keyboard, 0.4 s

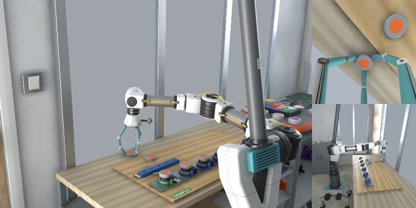R -115 725 1639, -5 100 0, -49 -2 -87, 54, tips 0 -33 200, 29 17 200, -29 17 199. Base. Camera 742, 0 28 96, 100 -1 0

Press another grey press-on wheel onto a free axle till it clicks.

> f1 x22 thumb 0 7 0 index -7 -4 0 middle 5 -2 0
